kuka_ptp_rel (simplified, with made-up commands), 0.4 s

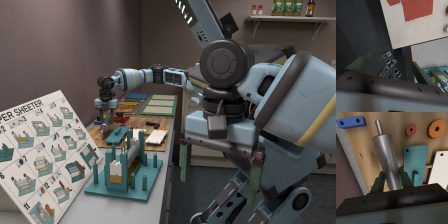R joints 124 68 -100 88 -88 84 121, 522 -471 70, 0 0 -100, -98 18 0, 39. L joints 148 89 -90 127 -71 113 -93, 329 418 240, 0 0 -100, 70 -71 -1, 110. Torso joints 375. Base. Camera 506 747 471, -24 -93 -27, -97 24 3

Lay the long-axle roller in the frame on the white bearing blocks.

R: PTP_REL {A1 2.86, A2 -0.97, A3 1.42, A4 5.15, A5 1.02, A6 4.18, A7 -10.01}
R: GRIP(28.0)
L: PTP_REL {A1 -0.50, A2 0.20, A3 -0.48, A4 0.24, A5 -0.48, A6 -0.53, A7 -0.15}
SET_torso({t1 3.8})
